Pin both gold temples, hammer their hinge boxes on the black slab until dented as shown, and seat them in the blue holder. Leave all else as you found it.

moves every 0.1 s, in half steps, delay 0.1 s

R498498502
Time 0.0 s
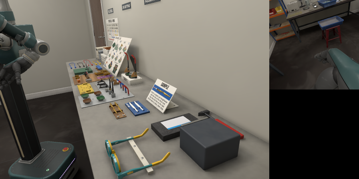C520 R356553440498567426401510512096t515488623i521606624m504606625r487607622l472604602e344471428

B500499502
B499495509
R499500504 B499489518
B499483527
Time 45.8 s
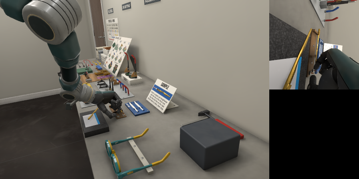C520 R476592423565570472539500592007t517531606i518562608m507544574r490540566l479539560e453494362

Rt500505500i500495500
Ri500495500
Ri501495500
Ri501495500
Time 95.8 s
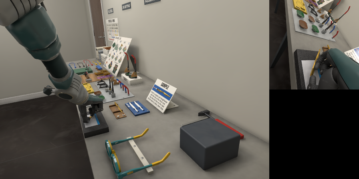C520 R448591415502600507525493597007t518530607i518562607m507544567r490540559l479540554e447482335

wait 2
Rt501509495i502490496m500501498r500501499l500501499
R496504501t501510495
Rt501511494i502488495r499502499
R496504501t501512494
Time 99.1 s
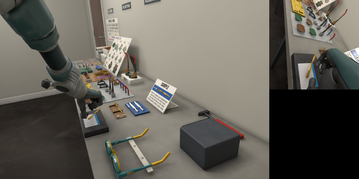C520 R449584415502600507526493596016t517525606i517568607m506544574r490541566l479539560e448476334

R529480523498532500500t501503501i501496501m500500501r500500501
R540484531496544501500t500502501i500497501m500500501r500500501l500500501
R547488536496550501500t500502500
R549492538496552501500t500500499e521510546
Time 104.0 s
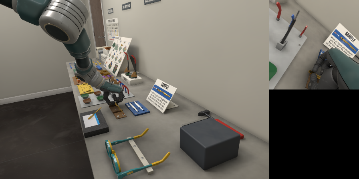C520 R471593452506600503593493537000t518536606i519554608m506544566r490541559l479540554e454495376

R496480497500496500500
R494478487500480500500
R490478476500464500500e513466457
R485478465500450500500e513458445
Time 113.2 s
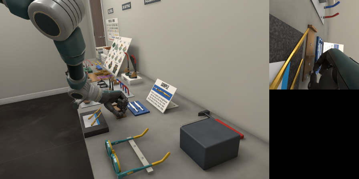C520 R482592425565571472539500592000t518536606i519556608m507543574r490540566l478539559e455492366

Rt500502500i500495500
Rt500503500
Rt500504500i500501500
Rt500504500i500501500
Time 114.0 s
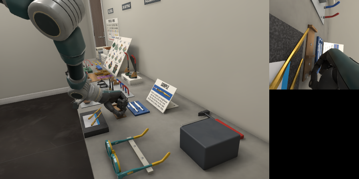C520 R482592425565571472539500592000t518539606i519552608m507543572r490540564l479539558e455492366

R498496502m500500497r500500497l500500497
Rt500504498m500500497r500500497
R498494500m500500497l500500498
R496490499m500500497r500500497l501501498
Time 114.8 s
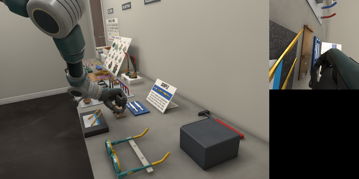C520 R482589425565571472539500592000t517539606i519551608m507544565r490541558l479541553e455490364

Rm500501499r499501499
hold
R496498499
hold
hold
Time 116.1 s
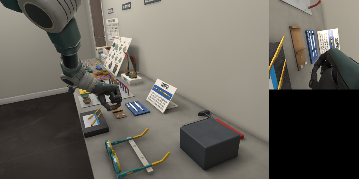C520 R473583417537586464571499570000t517539606i519551608m507545564r490542557l478541552e455486356

R463494462524550518500e488498462
R462496460526548516500e486498459
R462498460526548512500
R462500462529550511500
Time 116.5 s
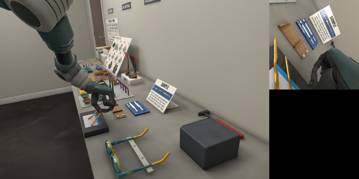C520 R465583409514595472591499541000t517539606i519551608m507545564r490542557l478541552e452486347

R460504461529550507500
R460508459530548505500
R460514459530548501500
R460518459531548499500
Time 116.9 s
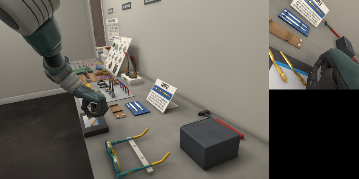C520 R457584401502600491600499506000t517539606i519551608m507545564r490542557l478541552e447487339

R465518466527540498500e485506479
R473512476518530499500
R483506489510518500500
R492502497
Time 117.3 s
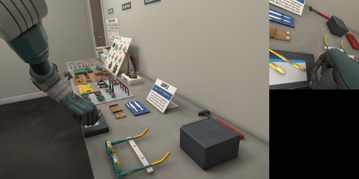C520 R450588395502600507598499479000t517539606i519551608m507545564r490542557l478541552e445489336

hold
Rt502503499i501496497r500501500
R498500500500498500500
R502502502500496500500
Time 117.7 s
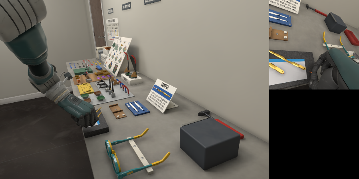C520 R450588395502600508597500478000t518539606i520551608m507545564r490542557l478541552e445489336

R504506503500492500500
R505508505500492500500
R506508503500492500500
R504506503
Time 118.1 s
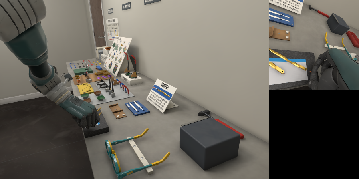C520 R452589396502600508598500482000t519539606i520551608m507545564r490542558l478541552e445489336

R500504500
R498506500
R496506499
R498504500
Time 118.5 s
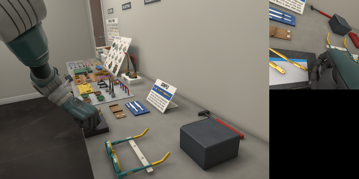C520 R452591396501600508599500484000t519539606i520551608m507545564r490542558l478541552e445489336

R498502500
hold
hold
R498498500t499502499i500497498m500500501
R498494500m500500502r500500501l500500501
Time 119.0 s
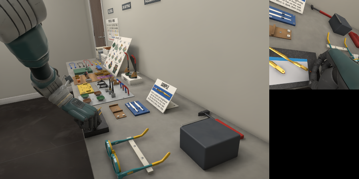C520 R452591396501600508599500484000t519539606i520551608m507545564r490542558l478541552e445489336

R496494501500502500500
R496496501500504500500t500501500i500499499m500499503r500499503l501499502
R495498503m500499504r500499503l501499503
Rr500499503
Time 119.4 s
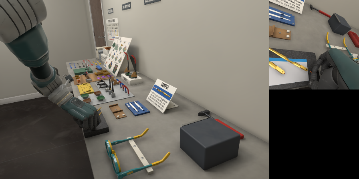C520 R452590396501600508598500482000t518539606i520551608m507544568r490541560l479540555e445489336

R498500502m500500502l500500502
hold
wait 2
R497498504
R497498506
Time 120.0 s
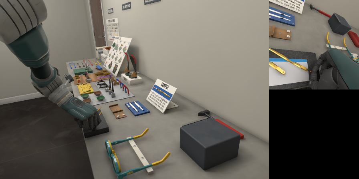C520 R452591396501600508598500482000t518540606i519551608m507544570r490541562l478540557e445490337

R497498506
R497500504
R499500504
hold
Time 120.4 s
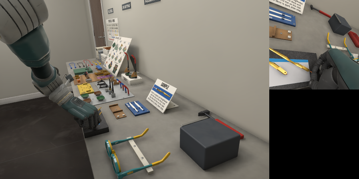C520 R452591397501600508598500482000t518540606i519551608m507544570r490541562l478540557e445490337

R497500504
R497500504
hold
R500500502
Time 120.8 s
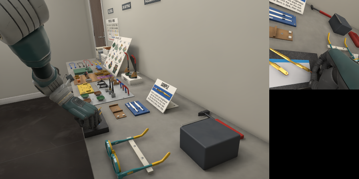C520 R452591398501600508598500482000t518540606i519551608m507544570r490541562l478540557e445490338

hold
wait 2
R496498501
hold
R497498504
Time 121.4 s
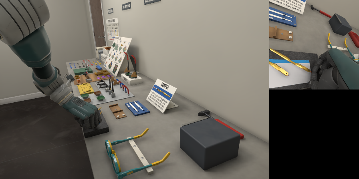C520 R452591398501600508598500482000t518540606i519551608m507544570r490541562l478540557e445491338

hold
hold
R498500502
hold
hold
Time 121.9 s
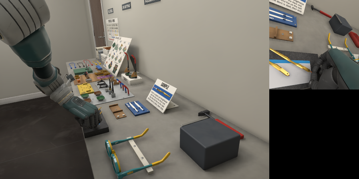C520 R452591399501600508598500482000t518540606i519551608m507544570r490541562l478540557e445491338

R498498500
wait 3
R498500502
R497500504
hold
hold
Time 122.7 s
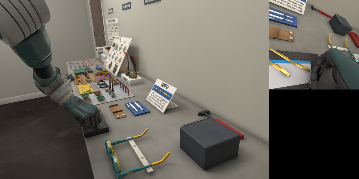C520 R452591399501600508598500482000t518540606i519551608m507544570r490541562l478540557e445491338

R500498502
hold
hold
hold
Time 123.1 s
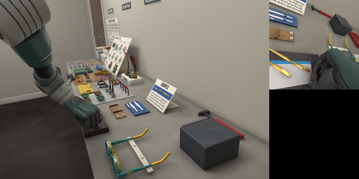C520 R452591399501600508598500482000t518540606i519551608m507544570r490541562l478540557e445491338

hold
hold
R497498504
hold
hold
R498498502
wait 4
R498500502
R497500504
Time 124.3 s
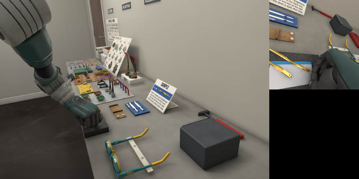C520 R452591400501600508598500482000t518540606i519551608m507544570r490541562l478540557e445491339

hold
hold
R498498502
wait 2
R496498499
R497498495
R497498493
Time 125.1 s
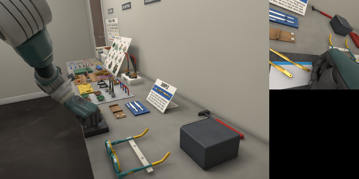C520 R452590400501600508598500482000t518540606i519551608m507544570r490541562l478540557e445491339

R497498493
R497498495
hold
hold
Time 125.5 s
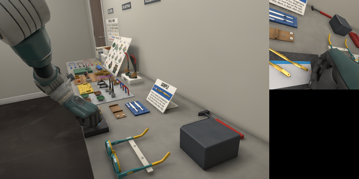C520 R452590399501600508598500482000t518540606i519551608m507544570r490541562l478540557e445491338

hold
R498500500
R496502501500502500500
hold
R497500504
hold
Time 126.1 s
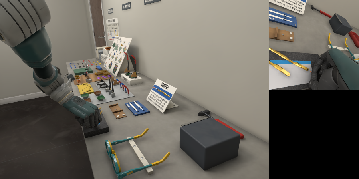C520 R452591399501600508598500481000t518540606i519551608m507544570r490541562l478540557e445491339

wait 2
R498498502
R499498504
R499498506
hold
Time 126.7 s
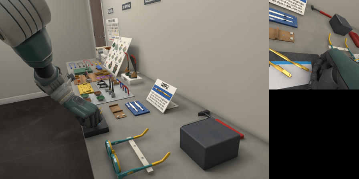C520 R452591400501600508598500481000t518540606i519551608m507544570r490541562l478540557e445491339

R497500504
R497500504
R497500504
R497500504
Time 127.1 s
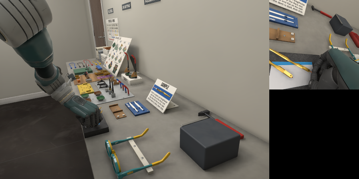C520 R452591401501600508598500481000t518540606i519551608m507544570r490541562l478540557e445492339

R499500504
hold
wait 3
R498498502
R497498504
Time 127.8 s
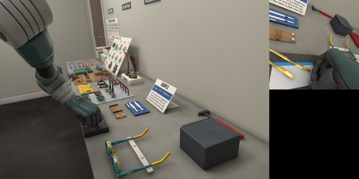C520 R453591401501600508598500481000t518540606i519551608m507544570r490541562l478540557e446492340

hold
hold
R498498502
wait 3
R498500502
hold
hold
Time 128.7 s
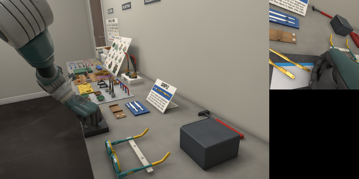C520 R453591402501600508598500481000t518540606i519551608m507544570r490541562l478540557e446492340

R498498502
hold
R497498504
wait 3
R498500498
R497498495
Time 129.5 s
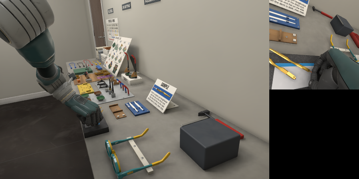C520 R453591402501600508598500481000t518540606i519551608m507544570r490541562l478540557e446492340

R497498493
R497498493
hold
hold
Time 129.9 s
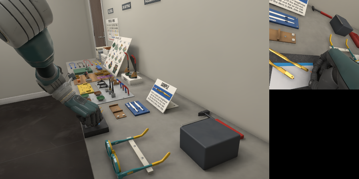C520 R453590401501600508598500481000t518540606i519551608m507544570r490541562l478540557e445492339

hold
R496498501500500498500
R495498503
hold
hold
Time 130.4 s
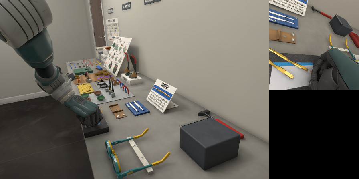C520 R452590401502600508598500481000t518540606i519551608m507544570r490541562l478540557e445492340

R498500502
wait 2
R498498500
hold
R498498502
R497498504
R499498506
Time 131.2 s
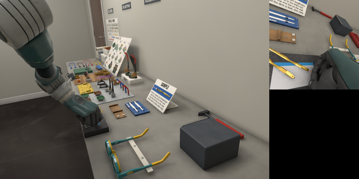C520 R452590402502600508598500481000t518540606i519551608m507544570r490541562l478540557e445492340

hold
R499500504
Re503496505
hold
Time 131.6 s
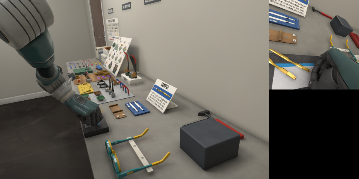C520 R453590402502600508598500481000t518540606i519551608m507544570r490541562l478540557e446492341

R498500502
R497500504
R497500504
hold
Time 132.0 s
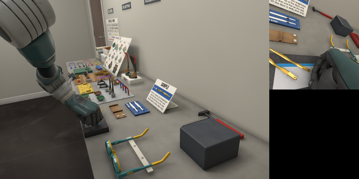C520 R453591403502600508598500481000t518540606i519551608m507544570r490541562l478540557e446493341

hold
hold
R498498502
hold
R499500504
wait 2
R498498502
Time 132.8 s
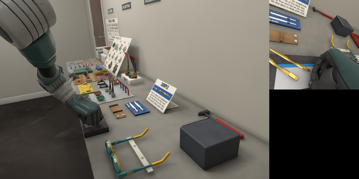C520 R453591404502600508598500481000t518540606i519551608m507544570r490541562l478540557e446493342

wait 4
R498500502
hold
R497500504
hold
R498498502
hold
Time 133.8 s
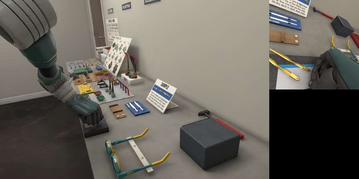C520 R453591404502600508598500481000t518540606i519551608m507544570r490541562l478540557e446493342

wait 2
R498498498
R497498495
R497498495
R497500495
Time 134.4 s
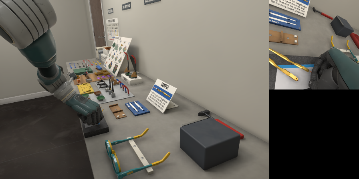C520 R453591403502600508598500481000t518540606i519551608m507544570r490541562l478540557e446493342

hold
hold
hold
R496498501496500501500
R496498501491502503500
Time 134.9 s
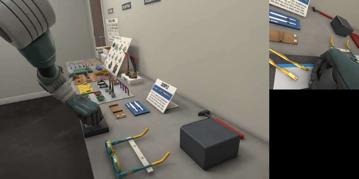C520 R453591403502600507598500481000t518540606i519551608m507544570r490541562l478540557e446493342

R497498504
hold
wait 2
R498498502
R499500504
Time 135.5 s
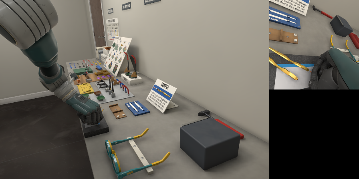C520 R453591403501600505598500481000t518540606i519551608m507544570r490541562l478540557e447493343

R499500506
hold
R499498504
hold
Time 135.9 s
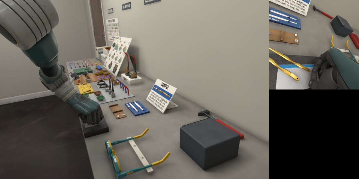C520 R453591404501600505598500481000t518540606i519551608m507544570r490541562l478540557e447493343

R497500504
R497500504
R497500504
hold
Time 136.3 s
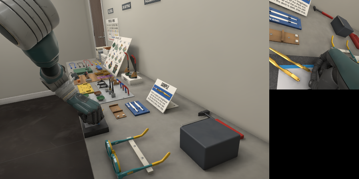C520 R453591405501600505598500481000t518540606i519551608m507544570r490541562l478540557e447494344

R498500502
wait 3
R498498502
hold
R497498504
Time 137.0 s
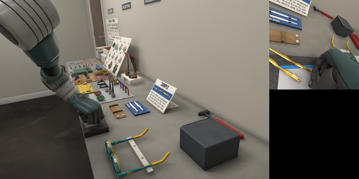C520 R453591405501600505598500481000t518540606i519551608m507544570r490541562l478540557e447494344

hold
hold
R498500502
hold
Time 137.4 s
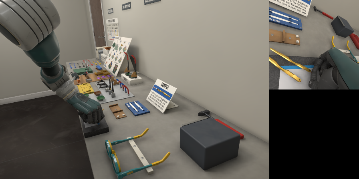C520 R453591405501600505598500481000t518540606i519551608m507544570r490541562l478540557e447494344

R498498502
hold
hold
Rm500500501r500500501
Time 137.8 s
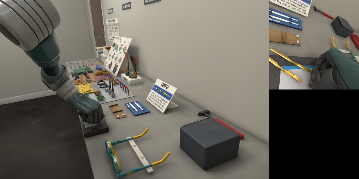C520 R453591406501600505598500481000t518540606i519551608m507544570r490541562l478540557e447494345

Rt499500500i500499500r500500501
Rt500499500i500501500m500500499r500500499
Rt500498500i500502500m500500499r500500499
Rt501498500i500503500
Rt500493500i499508500m500500502r500500502l500500501
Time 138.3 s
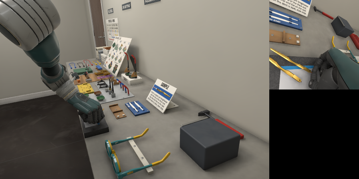C520 R453591406501600505598500481000t518538606i519553608m507544570r490541562l478540557e447494345

Rt500494500i499508500m500500503l500500502
Rt500497500i499506500m500500504r500500502
Rr500500502
hold
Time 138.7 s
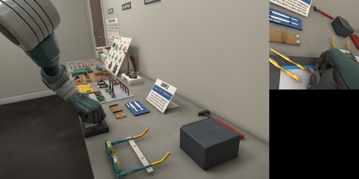C520 R453591406501600505598500481004t518533606i518561608m507543573r490541564l478540558e447494344

Rm499500501l501499501
Rr500499501
hold
Rt499499500
R498496500
R498492500500498500500t499497500i499503500
R498486500500488500500t500497500
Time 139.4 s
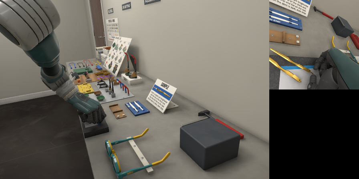C520 R453590406501600505598500481006t517532606i518562608m506543574r490540566l479539560e447494344

R498484500498474498500
R500484502498458498500t500493502i499506500e503470478
R499486506498446498500t500497500i500502500e504464474
R501488506498442498500t499494500i499506500e499464469
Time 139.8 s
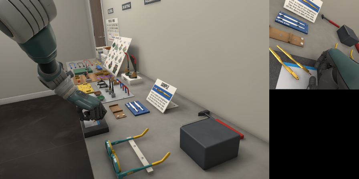C520 R454587406501600504600499509015t517526607i517567608m506543574r490540566l479539560e447488340

R499492506501440496500e495466467
R499496506501440496500e496468473
R499498506500440498500
R501498508500440498500
